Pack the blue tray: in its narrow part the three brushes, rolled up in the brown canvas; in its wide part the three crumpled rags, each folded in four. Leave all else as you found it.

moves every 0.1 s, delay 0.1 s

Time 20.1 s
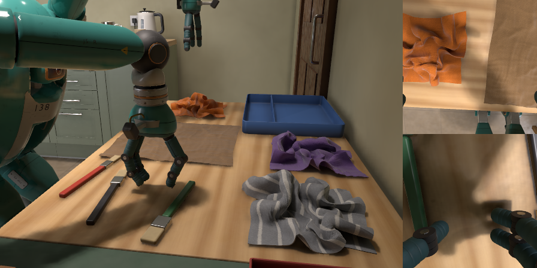C519 R476576393500600500405500533043t500469646i512529647m488529647e413507357 L492524518500600500484500401126t500575645i512426647m488426647e429473479

R500490498i500501500m500502500
R502493495
R504495492t500499500i500501501
R507496486500499500500
R509497482t500499500i500501500m500501500
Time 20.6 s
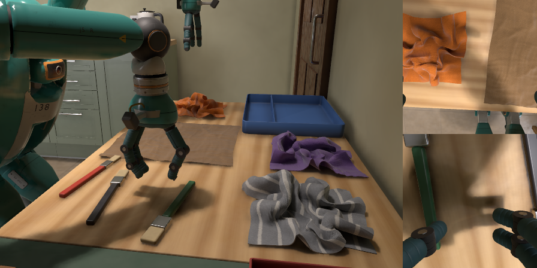C519 R478571391500600500405500532046t500468646i512531647m488531647e412506357 L492524518500600500484500401126t500575645i512426647m488426647e428473479

R511497478500499500500
R512498477500499500500t500499500i500501500m500501500
R511498478500498500500i500501500m500501500
R510499481t500499500i500502500m500502500
R508499486m500501500
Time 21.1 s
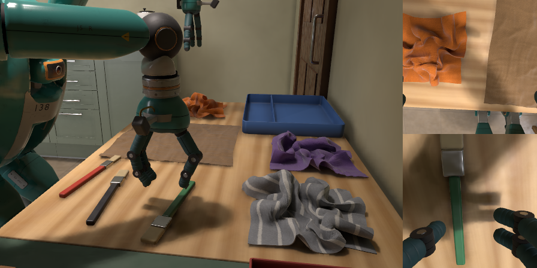C519 R483570379499600500405499530048t500467646i512532647m488532647e413506357 L492524518500600500484500401126t500575645i512426647m488426647e428473479

R506499490i500501500
hold
hold
R500500500
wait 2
R500504500
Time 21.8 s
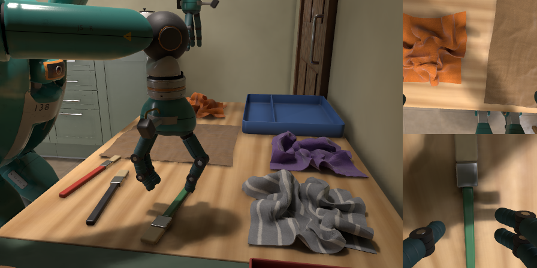C519 R485570376500600500404500530049t500466646i512533647m488533647e414506358 L492524518500600500484500401126t500575645i512426647m488426647e428473479

R500507500
R500508500
R501508500e501498501
R500508500e502499501
R500507500
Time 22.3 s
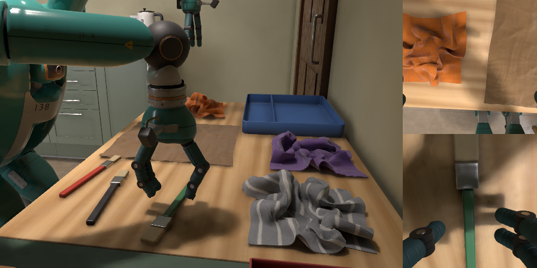C519 R485573376500600500405500530049t500466646i512533647m488533647e414507358 L492524518500600500484500401126t500575645i512426647m488426647e428473479

R500508500
R501507500500501500500
R500508500
R500508500
R500508500
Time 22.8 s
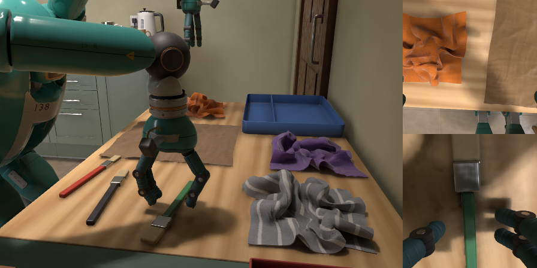C519 R486577376499600500405499531049t500466646i512533647m488533647e415508358 L492524518500600500484500401126t500575645i512426647m488426647e428473479

R500507500
R500505500
hold
R500500500
R500500500500501500500
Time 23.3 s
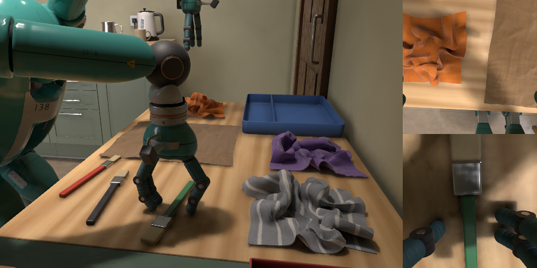C519 R486580376500600500405500530049t500466646i512533647m488533647e415510358 L492524518500600500484500401126t500575645i512426647m488426647e428473479

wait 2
Rt500501500i500499500m500499500
Rt500505499i500497499m500496499
Rt500509498i500493499m500493499
Rt500501500i500499500m500499500
Rt500504500i500496500m500496500
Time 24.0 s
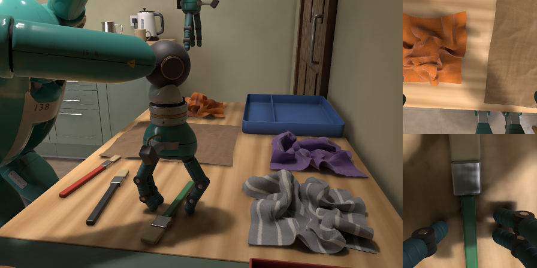C519 R486580376500600500405500531042t500471645i512530646m488529646e415510358 L492524518500600500484500401126t500575645i512426647m488426647e428473479

Rt500499501i500499501m500500501
Rt500502500i500497500m500497500
Rt500503500
Rt500503500i500497500m500497500
Ri500498500m500498500
Rt500506499i500494499m500494499
Rt500501500i500499500m500499500
